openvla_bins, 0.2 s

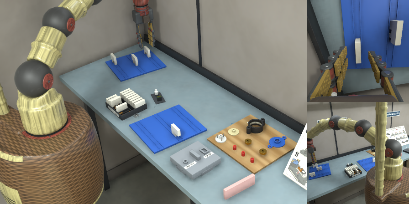R -36 -294 2340, 10 81 58, -90 32 -29, 44. Base. Camera 1171, -9 -82 -57

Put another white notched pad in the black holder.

129 134 132 128 128 128 14 128 128 128
